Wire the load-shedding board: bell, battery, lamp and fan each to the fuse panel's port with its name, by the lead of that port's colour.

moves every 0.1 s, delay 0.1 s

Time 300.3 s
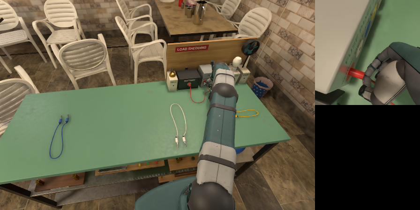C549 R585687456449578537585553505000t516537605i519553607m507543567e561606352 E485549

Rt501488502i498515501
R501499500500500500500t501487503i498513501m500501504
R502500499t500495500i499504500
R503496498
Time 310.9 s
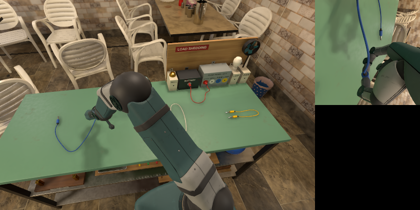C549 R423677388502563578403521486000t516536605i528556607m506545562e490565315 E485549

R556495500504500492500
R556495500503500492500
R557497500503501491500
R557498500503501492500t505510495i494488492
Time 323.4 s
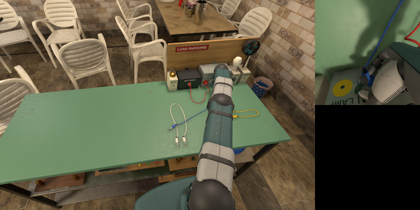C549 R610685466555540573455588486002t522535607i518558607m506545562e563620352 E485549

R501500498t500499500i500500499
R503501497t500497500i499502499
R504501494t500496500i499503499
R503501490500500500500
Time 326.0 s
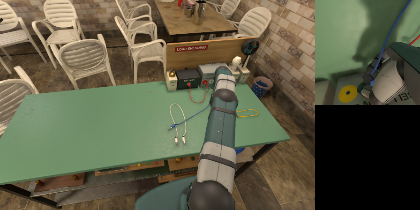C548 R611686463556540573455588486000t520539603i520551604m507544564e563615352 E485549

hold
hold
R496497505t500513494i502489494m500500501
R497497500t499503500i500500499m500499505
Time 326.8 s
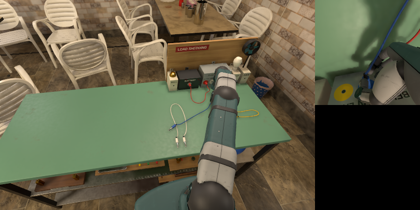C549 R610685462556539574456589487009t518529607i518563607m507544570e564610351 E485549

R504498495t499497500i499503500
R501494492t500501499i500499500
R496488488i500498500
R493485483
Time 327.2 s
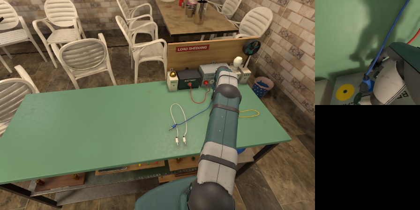C549 R611684460556539573456589487017t517525607i517569608m506543574e564607350 E485549

R492480473500502501500i500499500
R490478466500504503500
R475480465502508507500
R457485469503512511500
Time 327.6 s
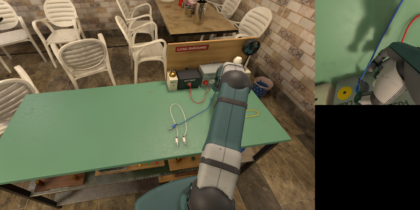C549 R604675446559540570451587491015t517526606i517569608m506543574e560583343 E485549

R444489472503514513500
R440490473503515514500
R439491473503515515500
R439492474502515515500
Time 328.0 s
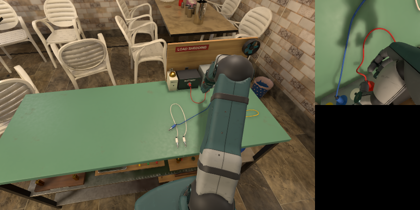C549 R584671435563548561437577505015t517526606i517569608m506543574e553570337 E485549

R439492475501515515500
R438493474501515516500
R438493474501514515500
R438493474500514515500
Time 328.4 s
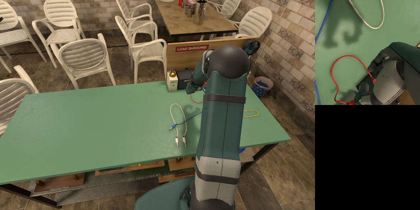C549 R559668423563560549424561522015t517526606i517569608m506543574e542560329 E485549

R438494474500514515500
R438495474499513515500
R438495474498513515500
R438495474498513515500
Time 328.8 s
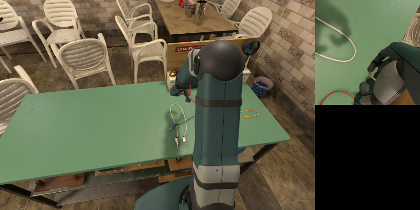C549 R535666411557573537419545537015t517526606i517569608m506543574e534553321 E485549

R437495474498513515500
R437496474497512515500
R437497474496512515500
R437497474495512514500
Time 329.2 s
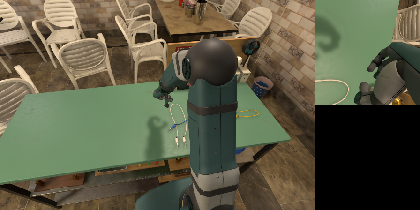C549 R510665399546585525419529551015t517526606i517569608m506543574e526548314 E485549

R438498473494512514500
R437499472494512514500
R437499472494512514500
R437499473493512513500
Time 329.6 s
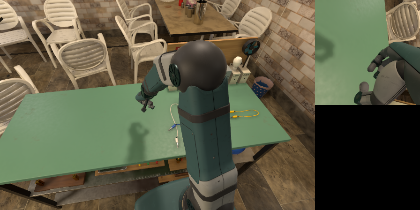C549 R485664387531595511424517563015t517526606i517569608m506543574e519547309 E485549

R438500473492512513500
R438501472492512513500
R440501473492511512500
R445501475492511511500
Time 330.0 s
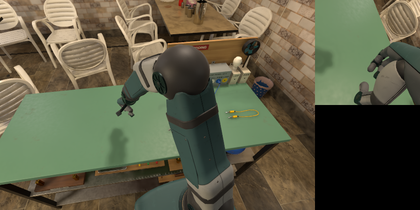C549 R456664374512599494435512575015t517526606i517569608m506543574e510548306 E485549

R457501480494509508500
R470501486496506506500
R484501492
hold
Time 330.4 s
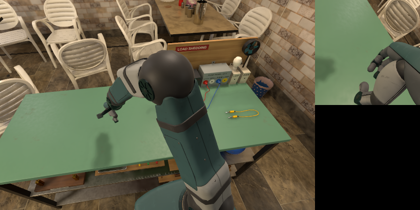C549 R443665368502599487441512580015t517526606i517569608m506543574e505550305 E485549

hold
R499499499500500500500
hold
hold
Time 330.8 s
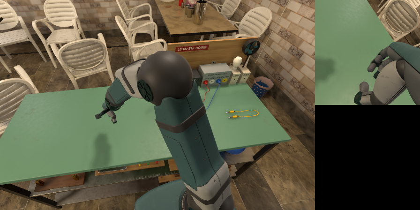C549 R443665367502599487441512580015t517526606i517569608m506543574e505550305 E485549

B500500503
B499500509
B498500517
B498500525
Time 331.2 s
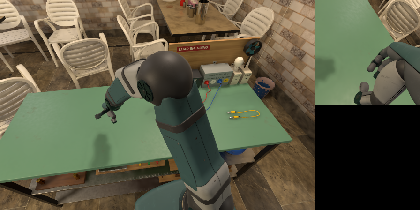C549 R442665367502599487441512580015t517526606i517569608m506543574e505550305 E485549

R500500499 B497500532
B497500538
B496500544
B496500550
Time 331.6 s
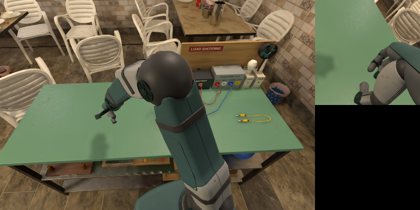C549 R442665367502599487441512580015t517526606i517569608m506543574e505550306 E485549

R500500500 B495500556
B494500561
B494500566
B494500570
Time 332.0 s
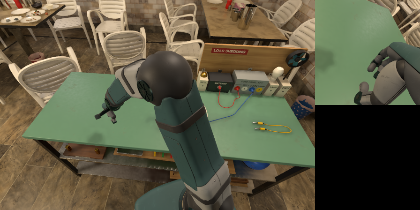C549 R442665367502599487441512580015t517526606i517569608m506543574e505550305 E485549

R499500500 B493500574
B492500578
B492499582
B493499585
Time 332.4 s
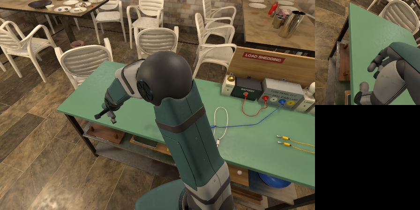C549 R442665367502599487441512580015t517526606i517569608m506543574e505550305 E485549

B493499585
R500500499500500500500 B492499586
B492499587
B492499588
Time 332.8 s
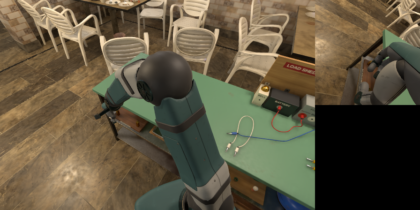C549 R442665367502599487441512580015t517526606i517569608m506543574e506550307 E485549

B492499587
B492499585
B492499583
B493499581
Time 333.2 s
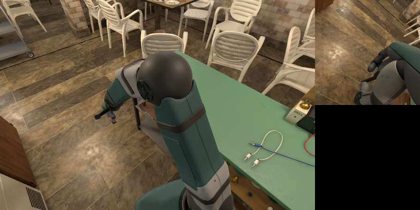C549 R442665367502599487441512580015t517526606i517569608m506543574e506550307 E485549

B493499578
B493499574
R500500500 B493500570
B494500566
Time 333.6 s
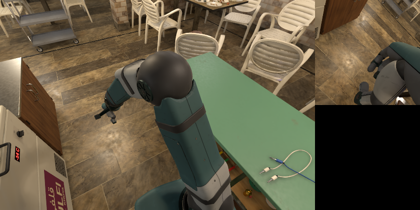C549 R442665367502599487441512580015t517526606i517569608m506543574e506550306 E485549

R500500501 B495500561
B495500556
B496500550
R501500500 B496500544
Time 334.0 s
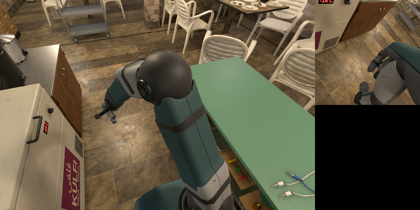C549 R442665367502599487441512580015t517526606i517569608m506543574e505550305 E485549

B497500538
B497500531
B498500524
B498500517
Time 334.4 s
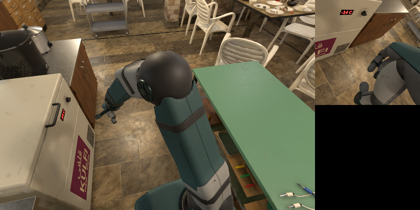C549 R442665367502599487441512580015t517526606i517569608m506543574e505550305 E485549

R501500501 B499500510
B498500503
B494500496
B485500488
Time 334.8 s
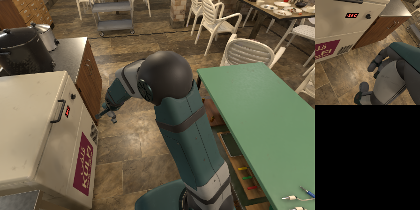C549 R443665367502599487441512580015t517526606i517569608m506543574e505550305 E485549

B475500480
B465501473
R501499499 B456501466
R501499500 B449502461
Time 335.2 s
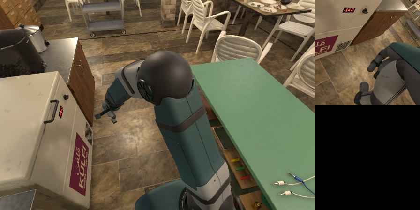C549 R443665367502599487441512580015t517526606i517569608m506543574e505550305 E485549

B443502457
B438503453
B433503450
B431503447
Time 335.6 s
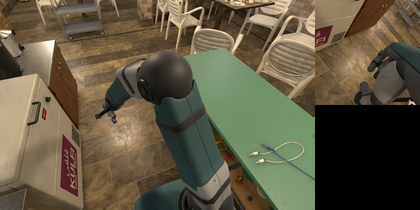C549 R443665367502599487441512580015t517526606i517569608m506543574e505550305 E485549

R501500500 B430503447
B430504446
B432503448
B435503452
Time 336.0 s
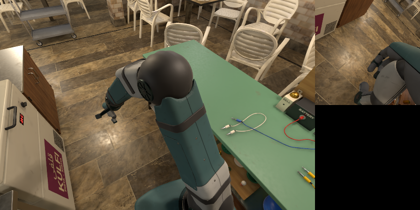C549 R443665368502599487441512580015t517526606i517569608m506543574e505550305 E485549

B439503455
B444503457
B452502464
R499500500 B460502471
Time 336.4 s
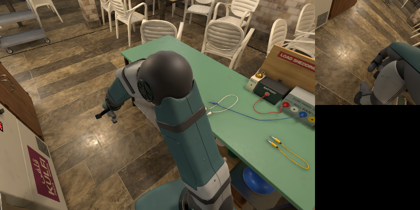C549 R443665368502599487441512580015t517526606i517569608m506543574e505550306 E485549

B469501478
B478501485
B488501492
R499501501 B497501494
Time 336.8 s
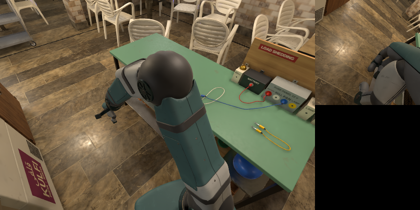C549 R443665367502599487441512580015t517526606i517569608m506543574e504550306 E485549

B502501490
B506500480
B508500469
R501500501 B511500459
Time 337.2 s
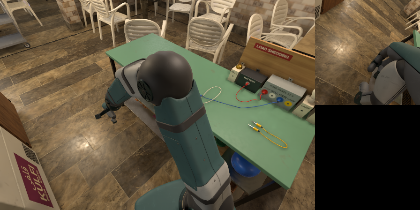C549 R443665367502599487441512580015t517526606i517569608m506543574e504550305 E485549

B514500450
B516500442
R501500501 B518499434
B520499428
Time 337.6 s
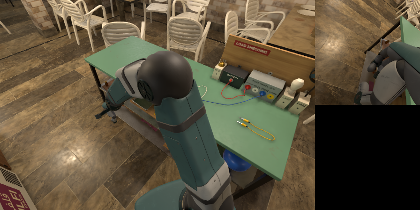C549 R443665368502599487441512580015t517526606i517569608m506543574e505550305 E485549

B522499423
B523499418
B523498414
R501500501 B524498413
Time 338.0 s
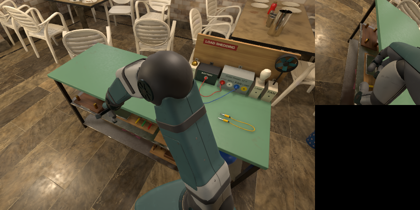C549 R443665368502599487441512580015t517526606i517569608m506543574e505550305 E485549

R501500501500501500500 B524498414
B524498415
R500500500500500500500 B523498417
B522498422
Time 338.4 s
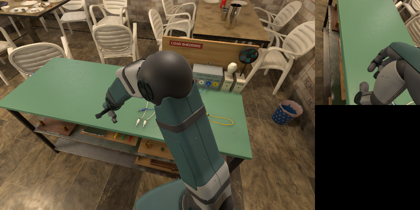C549 R443665368502599487442512580015t517526606i517569608m506543574e505550305 E485549

B520498428
B518498435
B516499443
R500499499 B514499452
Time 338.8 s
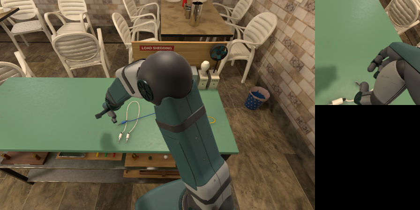C549 R443665368502599487441512580015t517526606i517569608m506543574e505550305 E485549

B512499461
B509499470
B506499481
R500500499 B503499492
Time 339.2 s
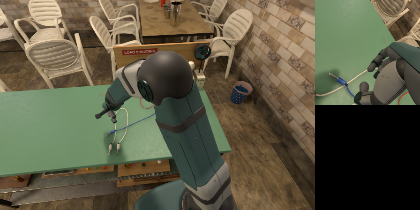C549 R443665367502599486441512580015t517526606i517569608m506543574e505550305 E485549

hold
R500500499
hold
hold
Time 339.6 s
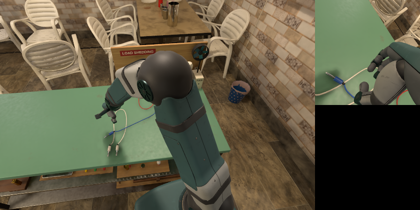C549 R443665367502599487441512580015t517526606i517569608m506543574e505550305 E485549

R499509500 B500500500
R498520500500499500500
R497534500
R497543500500499500500
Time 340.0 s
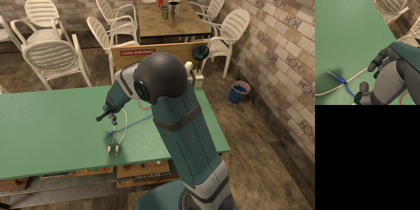C549 R442673367502599487441512580015t517526606i517569608m506543574e501553309 E485549

R497538499500499500500
R498527500
R500513500
R501504500
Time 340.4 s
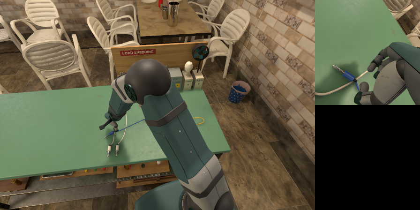C549 R441685367503599487440512579015t517526606i517569608m506543574e496559314 E485549

hold
hold
R500500500
hold
R499500500
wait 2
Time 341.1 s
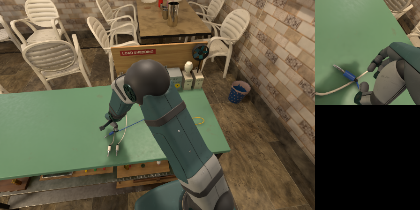C549 R441685367503599487440512579015t517526606i517569608m506543574e496560314 E485549

hold
R497504499500499500500i500498499
R494509497500498500500t501502500i501497499m501500497
R491516495500497500500t501500500i500499500m501500500
R491520495500497500500t500502499i500498499m500500498
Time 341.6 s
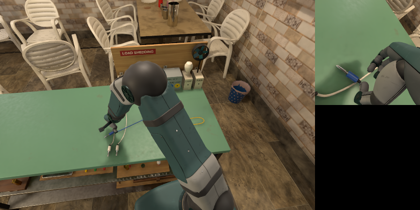C549 R439688366503599487439512578013t517527606i518567607m506543573e495561315 E485549

R493519496500498500500t499500500i500499500m500500501
R497516498t500502500i500498500m500500499
R499512499t500500501i500501501m500500502
R500508500t500502500i500499500m500501500
